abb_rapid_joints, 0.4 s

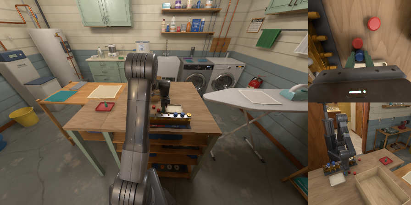R joints 30 39 77 0 64 83, 490 -325 875, 0 0 -100, 92 -40 0, 27. Torso joints 357. Base. Camera -86 -32 1415, 76 -28 -58, -35 -94 0
MoveAbsJ [30.1,39.2,76.9,0.1,63.9,83.2], vmax, fine, tool0;
g_MoveTo 26.9;
Set_torso [356.8];
Set_base [0.0,0.0,0.0];

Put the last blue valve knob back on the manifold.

MoveAbsJ [30.2,34.9,72.5,0.1,72.6,83.1], vmax, fine, tool0;
g_MoveTo 17.3;
Set_base [-0.1,-0.2,0.0];
